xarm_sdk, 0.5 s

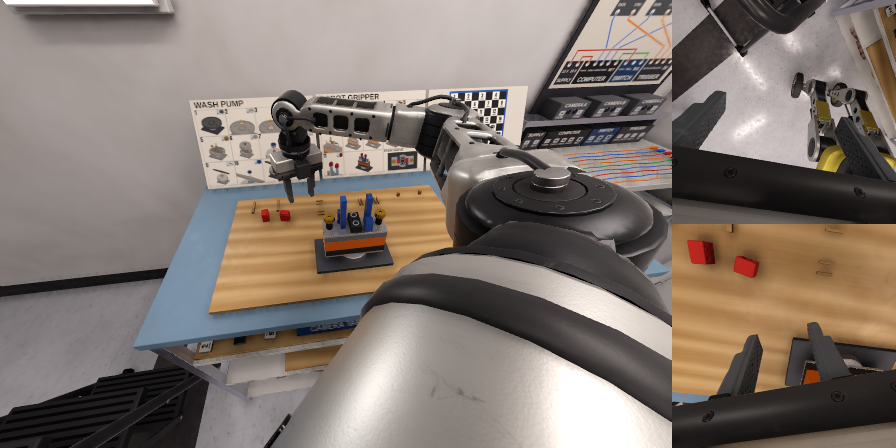R 464 -372 143, 4 -1 -100, -38 -93 0, 47. L 288 365 388, 0 0 -100, 0 -100 0, 110. Base. Head -51 45. Camera 92 -63 504, 45 -55 -70, -77 -63 0
right.set_servo_cartesian([464.2, -372.2, 143.5, 180.0, -2.2, -22.1])
right.set_gripper_position(360)
left.set_servo_cartesian([288.0, 364.7, 387.8, 180.0, -0.1, 0.1])
left.set_gripper_position(850)
base.move(0.0, 0.0, 0.0)
head.move(-50.7, 44.7)

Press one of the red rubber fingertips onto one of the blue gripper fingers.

right.set_servo_cartesian([539.3, -363.9, 77.7, 180.0, 0.1, -53.9])
left.set_servo_cartesian([288.0, 364.7, 387.7, 180.0, 0.0, 0.1])
